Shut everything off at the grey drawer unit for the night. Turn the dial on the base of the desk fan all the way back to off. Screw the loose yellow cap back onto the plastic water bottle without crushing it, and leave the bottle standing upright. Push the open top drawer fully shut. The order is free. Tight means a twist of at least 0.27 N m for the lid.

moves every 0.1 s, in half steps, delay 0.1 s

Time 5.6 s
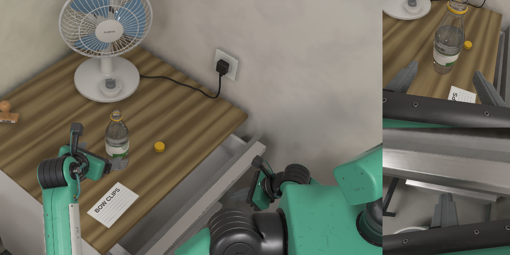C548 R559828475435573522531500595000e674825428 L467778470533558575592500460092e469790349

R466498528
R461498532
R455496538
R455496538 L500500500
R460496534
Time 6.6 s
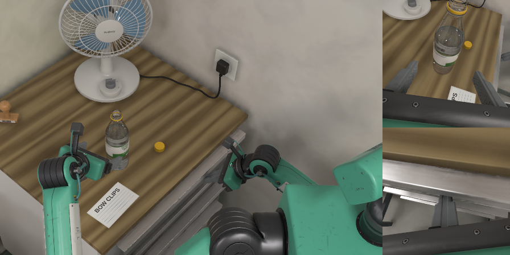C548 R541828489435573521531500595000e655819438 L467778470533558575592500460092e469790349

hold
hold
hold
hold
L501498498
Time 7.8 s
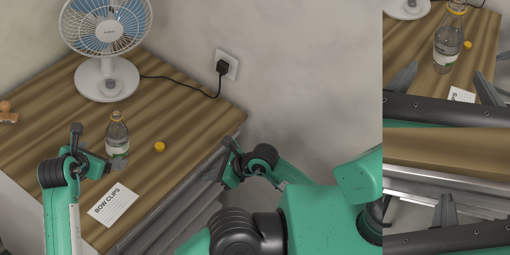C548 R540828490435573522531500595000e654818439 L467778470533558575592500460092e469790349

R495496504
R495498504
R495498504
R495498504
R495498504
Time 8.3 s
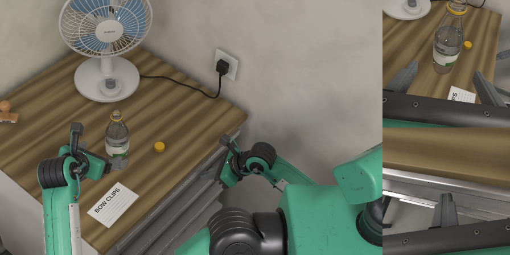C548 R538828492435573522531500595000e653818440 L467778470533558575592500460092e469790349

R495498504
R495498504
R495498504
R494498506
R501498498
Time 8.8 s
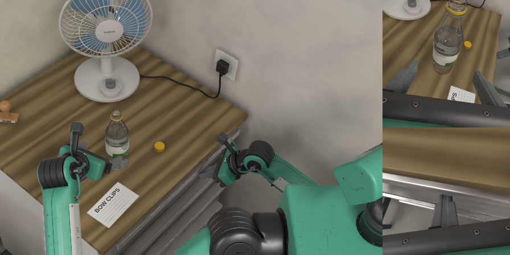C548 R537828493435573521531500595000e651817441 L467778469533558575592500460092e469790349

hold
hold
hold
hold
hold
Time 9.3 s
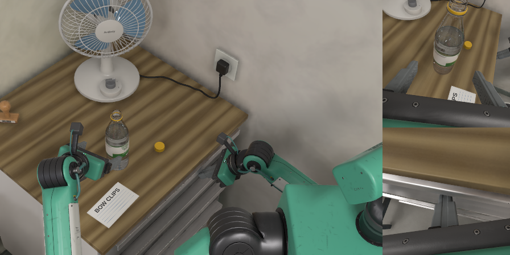C548 R537828493435573521531500595000e651817440 L467778470533558575592500460092e469790349

R512486493502502504500 L507502507500500500496
R517472487505506510500 L511508519
R521444485510510518500 L520514539
R520414487514516526540 L528520553500500500496
R509398501516518531540 L528524560
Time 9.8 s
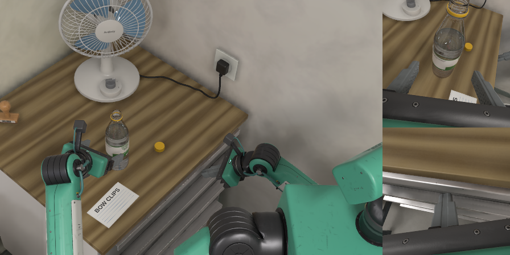C548 R540822491431567527535499594000e655819438 L469780474533558575592500460088e467790351

R497396519516518531540 L527524558500500500496
R501404546515518533540e483504489 L524522551
R516422567516516534540e495504492 L521518545500500500496
R534446574516514531525e513504494 L517512532
R542466565513512525500e524504496 L513506520502500501496
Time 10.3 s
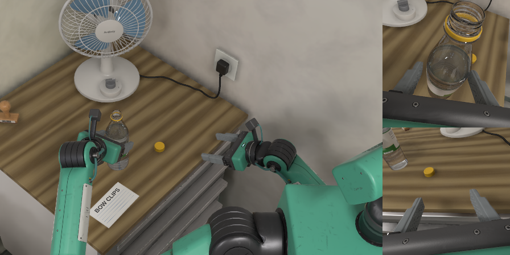C548 R541799497422543545549498587077e655822433 L475786488533558574592499460076e462787361

R538484545510510518500e522506495
R526492526507506512500 L503498499500500500496
R512496510
L501498498500500500496
hold
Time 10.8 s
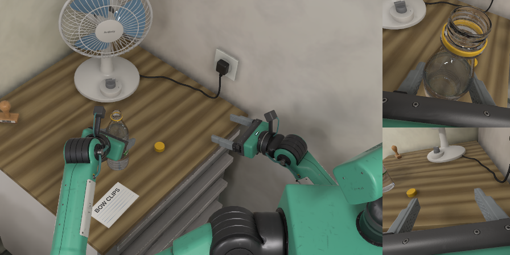C548 R549792510420524555556500583091e660823433 L477788492533558574592500460068e461786363

L504496498502500501496
hold
L502496497500500500496
hold
L501496498500500500496
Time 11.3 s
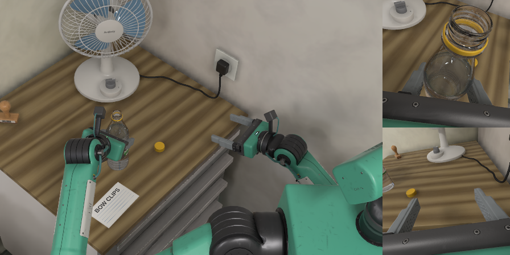C548 R549792511420524555556500583091e660823433 L477788492533558575592500460060e461786363

R502496497
L501496498500500500496
hold
L502496497501500503506
hold
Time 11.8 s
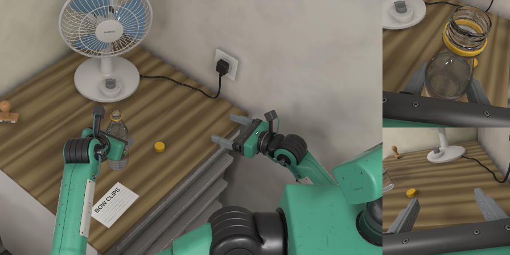C548 R549792510420524555556500583091e660823433 L477788492533558574592499460058e461786363

L506492499500500500500
L506484502
L516468505
L530454512502502501500
L552454523502506501500
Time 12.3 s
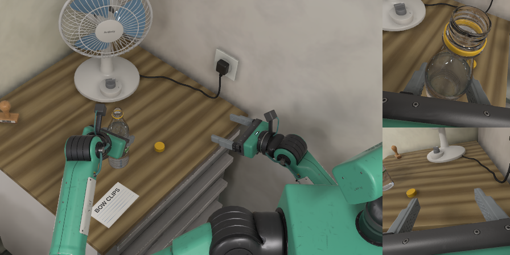C548 R549792511420525555556500583091e660823433 L477787493533558574592500460057e460785365

L573472535500510500500
L587488541500512500500e466446557
R501498498499500502500 L594494546500514500500e468442565
L592496545500514500500e474448571
L587496541500514500500e486470574
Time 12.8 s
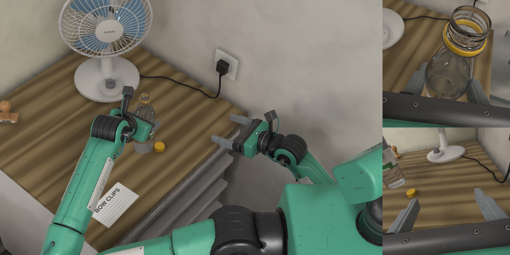C548 R549792511420524555556500583091e660823432 L495780502538558572588500453057e452773378

L584498539501514498500
L587496541503514499500
L592496545502514501500
L594496543500514500500
L584500539500514500500
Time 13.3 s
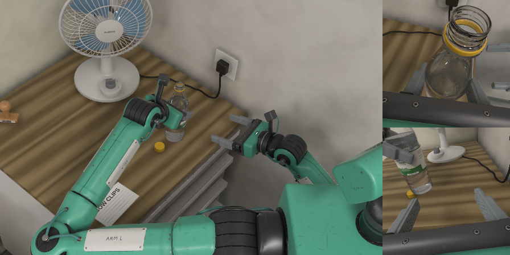C548 R549792510420524555556500583091e660823432 L520780516548558566581500441057e454775400

L568510531500510500500
L549520520501506498500
L530524509
L515524502
L507518500
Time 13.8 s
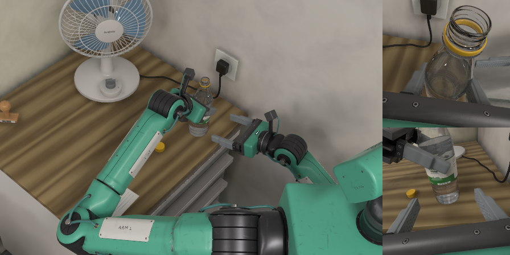C548 R549792511420524555556500583091e660823432 L536785524553558562576500435057e463785414

L503510499
L501502498
hold
hold
L502498497500500500534
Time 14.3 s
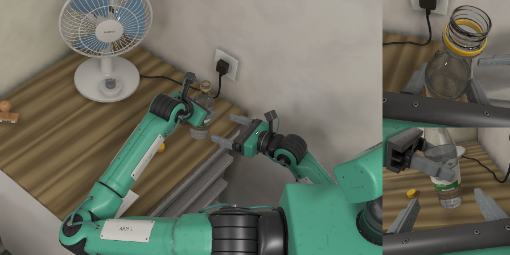C548 R549792511420524555556500583091e660823432 L536788524553558562576500435057e464787414

hold
hold
hold
hold
hold
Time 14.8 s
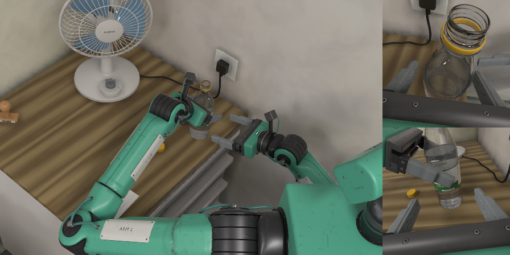C548 R549792510420524555556500583091e660823432 L536788524553558562576500435091e464787413

L499496494
L489492484
L474488467
L453482444
L434480436500498500496
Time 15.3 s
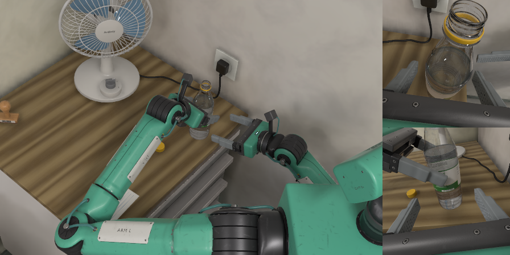C548 R549792511420524555556500583091e660823432 L533787521553558562576500435091e461784409

L416486446500496500500e452436412
L403496466503494499496e466442424
L397502491503494499500e478458441
L393508508503492499496e491480461
L392512517501492498500e500500478
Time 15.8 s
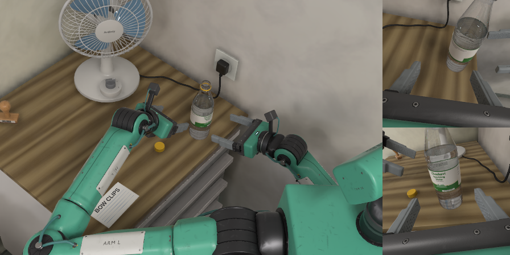C548 R549792510420524555556500583091e660823432 L510785510551557565579500438083e450769388

L395514523501492498496e504514493
L400512538503492499500e508520514
L409512553503492499496e511526538
L419514567503492499500e517532558
L426514579503492499496e522534573
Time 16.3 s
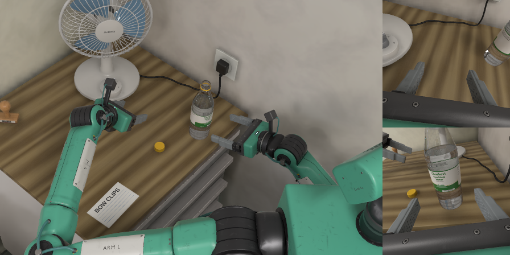C548 R549792510420524555556500583091e660823432 L482789519547554569583500444071e452772389

L432512585503492499500e528532587
L437512583502492501496e533528590
L444510576502492501500
L453508563502492501496
L469504542502494501500
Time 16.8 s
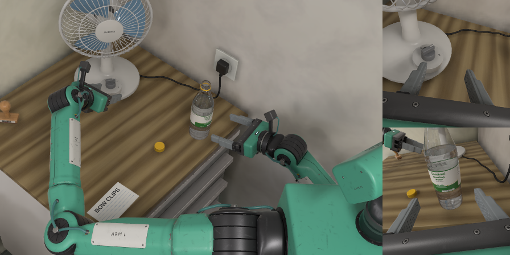C548 R549792511420524555556500583091e660823432 L463793540543552573586500449063e459779410

L483500523502496501497
L495498508
hold
hold
hold
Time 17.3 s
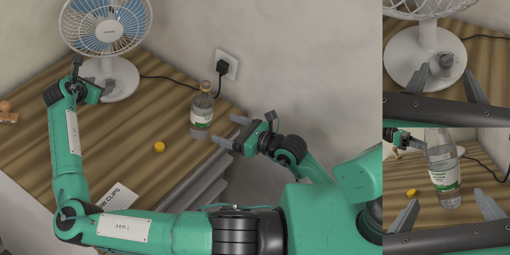C548 R549792510420524555556500583091e660823432 L458794547541552575588500452056e461779417

hold
hold
L502494497
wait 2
L504498498
hold
L504498500500500500496
L506502506500496500500
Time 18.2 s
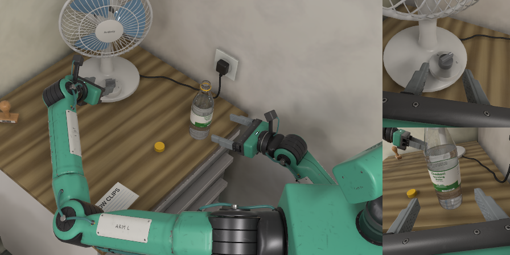C548 R549792511420524555556500583091e660823432 L458794547541552575588501452056e461779417

L512508515500488500500
L518518528500480500496
L522524536501474498500
L521524537501474498500
L519518529502478501500
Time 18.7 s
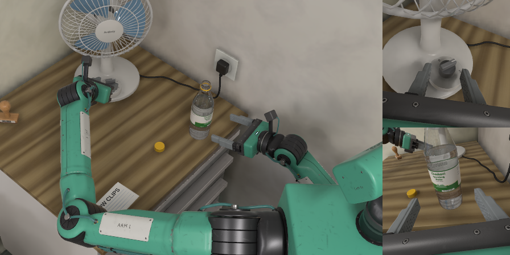C548 R549792511420524555556500583091e660823432 L462799554529552581594499466048e463782418

L511510519502484501500
L508504510
L505500503500498500497
hold
hold
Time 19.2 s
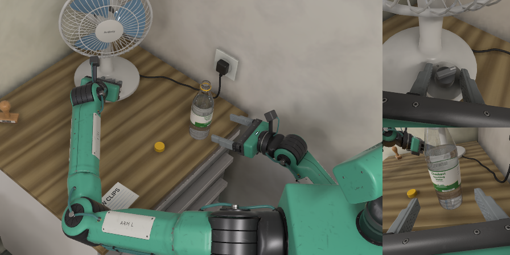C548 R549792510420524555556500583091e660823432 L464802558521551583597500475045e465784421

L502498497500500500496
hold
L501498498500500500496
hold
L504498498500500500496
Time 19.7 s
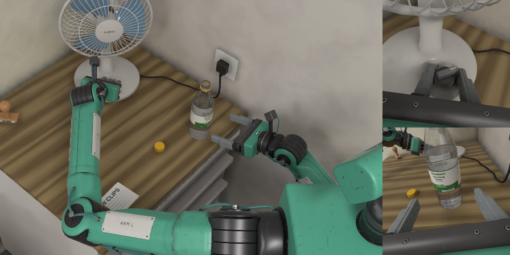C548 R549792510420524555556500583091e660823432 L464802558521551583597500475037e465784420

hold
L504498498500500500496
hold
L504498498500500500496
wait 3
L504498498499498502500
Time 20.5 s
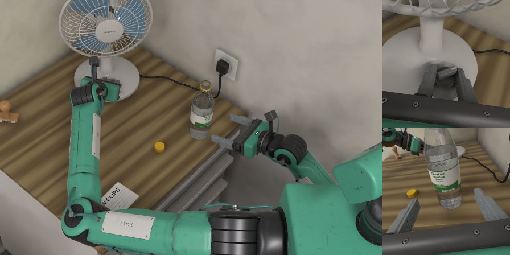C548 R549792510420524555556500583091e660823432 L463802558521551583597500476031e465784420

L504498498499490502500
L504498498500480500500
L504498498500470500500
L504498498500466500500
L504498498500464500500
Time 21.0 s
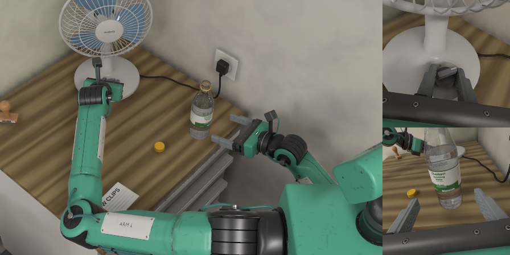C548 R549792510420524555556500583091e660823432 L463802558512551585599500487031e465784419

L503496499501462498500
L503496499501462498500
L506496499501462498500
L506496499501464498500
L507494500501466498500
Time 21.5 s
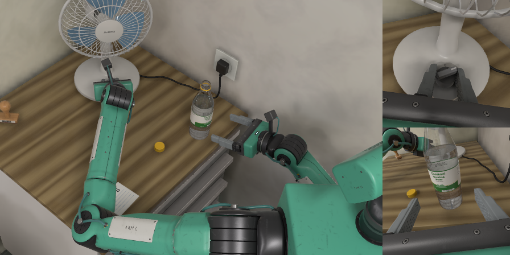C548 R549792511420524555556500583091e660823432 L462802558478552583597500526031e472792421

L490450508510460492500
L500496496500500500500
R503498499
L502496497
hold
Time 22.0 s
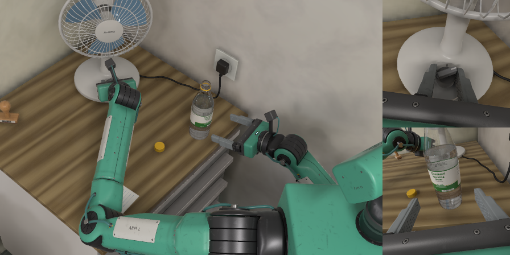C548 R549792511420524555556500583091e660823432 L462802558471552581594500534031e474794423

L504496498
hold
hold
hold
hold
